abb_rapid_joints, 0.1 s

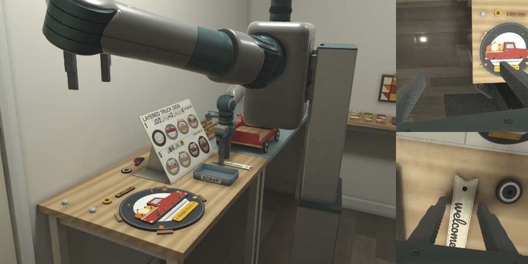R joints 72 75 -123 130 -131 58 -104, 319 -400 29, 0 0 -100, -13 -99 0, 54. L joints 111 60 -85 117 111 -106 60, 485 329 479, 0 0 -100, 0 -100 0, 128. Torso joints 829. Base. Camera -116 1121 636, 33 -90 -29, -93 -36 2
T_ROB_R: MoveAbsJ [72.2,75.1,-122.9,130.4,-131.0,57.9,-103.5], vmax, fine, tool0;
T_ROB_R: g_MoveTo 53.9;
T_ROB_L: MoveAbsJ [111.2,59.7,-84.6,116.6,110.8,-105.9,60.5], vmax, fine, tool0;
T_ROB_L: g_MoveTo 128.0;
Set_torso [828.9];
Set_base [0.0,0.0,0.0];

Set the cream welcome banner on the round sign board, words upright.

T_ROB_R: MoveAbsJ [69.2,74.2,-121.5,128.8,-132.5,56.8,-103.0], vmax, fine, tool0;
T_ROB_L: MoveAbsJ [111.3,59.7,-84.6,116.6,110.9,-105.9,60.5], vmax, fine, tool0;
Set_base [0.0,0.1,0.0];
